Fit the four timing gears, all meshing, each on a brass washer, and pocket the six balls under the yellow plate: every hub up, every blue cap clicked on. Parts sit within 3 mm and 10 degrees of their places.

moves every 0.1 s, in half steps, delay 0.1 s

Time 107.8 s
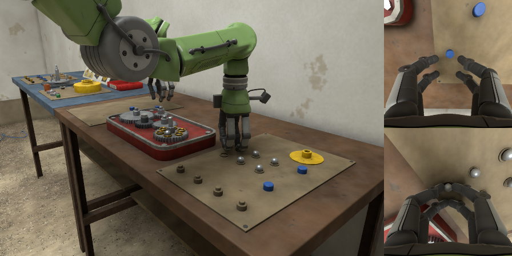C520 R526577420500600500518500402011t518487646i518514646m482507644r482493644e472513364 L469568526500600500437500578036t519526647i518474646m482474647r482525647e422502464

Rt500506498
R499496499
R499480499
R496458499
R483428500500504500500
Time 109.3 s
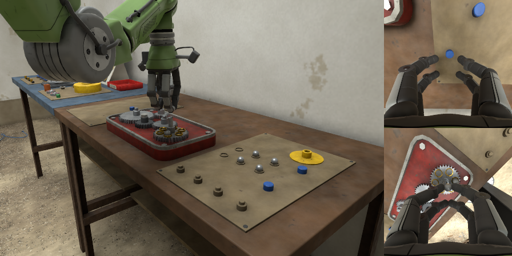C520 R481553425501600500471501404011t518487646i518514646m482507644r482494644e457512355 L469568526500600500437500578036t519526647i518474646m482474647r482525647e422502464

R470544501
R490526498500502503500
hold
hold
hold
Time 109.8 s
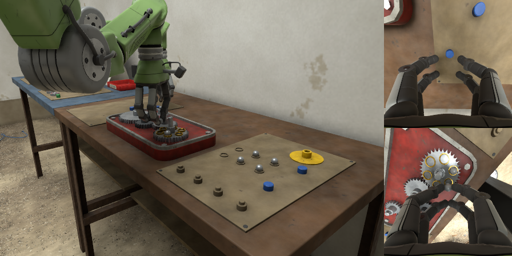C520 R475560426500600500466500406011t518487646i518514646m482507644r482494644e455516353 L469568526500600500437500578036t519526647i518474646m482474647r482525647e422502464

hold
hold
R499508499
R497518497
R499522496
R500518497
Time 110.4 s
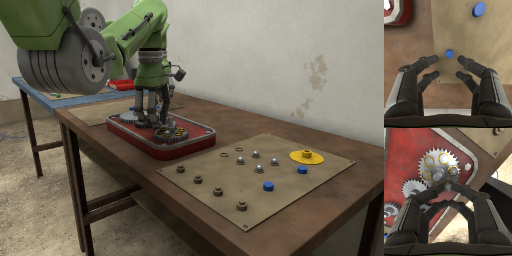C520 R475563425500600500466500406011t518487646i518514646m482507644r482494644e455516353 L469568526500600500437500578036t519526647i518474646m482474647r482525647e422502464

R500514500
R500510497
R500506497
hold
hold
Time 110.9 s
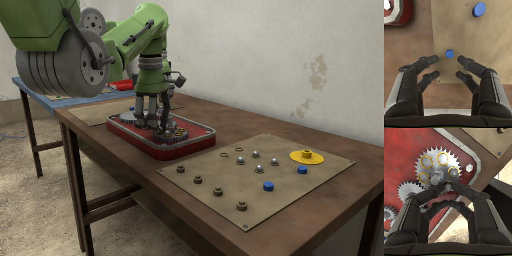C520 R475566426500600500466500406011t518487646i518514646m482507644r482494644e455517352 L469568526500600500437500578036t519526647i518474646m482474647r482525647e422502464

hold
Rt500503499i500495498m500498499r500501499
Rt500499500i500499500m500499500r500501500
Ri500501500m500501500r500499500
Rt500499500i500502500m500502500r500498500
Rt500498500i500503500m500503500r500497500
Rt500497500i500503500m500503500r500497500
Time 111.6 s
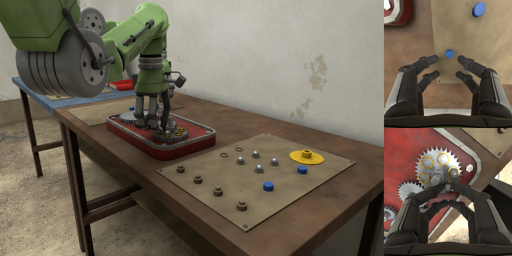C520 R475566426500600500466500406015t518485646i518516647m482508644r482492644e455517352 L469568526500600500437500578036t519526647i518474646m482474647r482525647e422502464

Rt500495500i500504500m500508501r500492501
Rt500495500m500509502r500491502
Rt500495501m500508502r500492502
Rt500496501r500495502
Rm500503501r500497501
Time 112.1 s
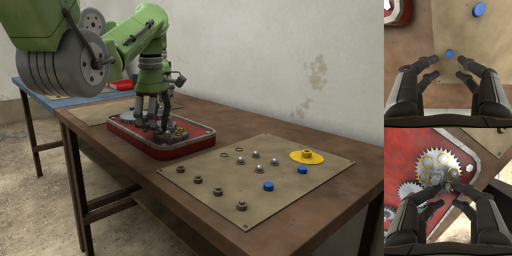C520 R475566425500600500466500406024t518480646i518520647m482517646r482483646e455517352 L469568526500600500437500578036t519526647i518474646m482474647r482525647e422502464

hold
R499488499
R500470497r500499500
R507448496500502500500t500501500
R521430493500504500500
